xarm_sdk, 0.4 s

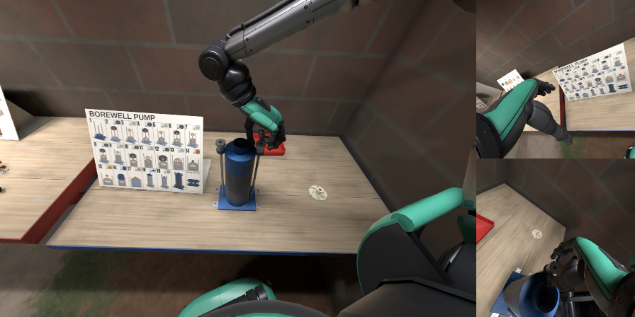R 412 -211 1031, 0 0 -100, -44 -90 0, 32, tips 15 24 124, 24 71 126, 6 70 126, -10 40 66, -22 39 60. L 426 247 1210, 0 0 -100, -100 0 0, 96, tips 15 12 123, 21 -106 124, 4 -106 125, -13 -107 122, -28 -104 102. Base. Head -20 40. Camera 128 -29 1309, 64 -26 -72, -34 -94 4
right.set_servo_cartesian([412.3, -210.5, 1030.7, 179.8, 0.2, -26.4])
right.set_gripper_position(285)
right.move_thumb(15.2, 23.5, 124.1)
right.move_index(23.5, 70.9, 125.6)
right.move_middle(6.1, 70.4, 125.5)
right.move_ring(-10.0, 40.3, 66.4)
right.move_little(-21.6, 39.2, 59.9)
left.set_servo_cartesian([425.6, 246.9, 1210.2, -179.8, 0.1, -89.9])
left.set_gripper_position(850)
left.move_thumb(15.1, 12.0, 123.1)
left.move_index(21.1, -105.7, 124.2)
left.move_middle(4.0, -106.2, 125.3)
left.move_ring(-12.5, -106.9, 121.5)
left.move_little(-28.1, -104.4, 102.2)
base.move(0.0, 0.0, 0.0)
head.move(-20.0, 40.1)

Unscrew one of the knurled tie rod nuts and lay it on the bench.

right.set_servo_cartesian([411.2, -209.6, 1031.1, 179.9, 0.2, -24.1])
right.set_gripper_position(181)
right.move_thumb(15.2, 24.9, 124.4)
right.move_index(23.6, 60.4, 125.7)
right.move_middle(6.0, 60.7, 125.6)
right.move_ring(-10.0, 40.3, 66.5)
right.move_little(-21.4, 39.2, 60.0)
base.move(0.1, 0.0, 0.0)
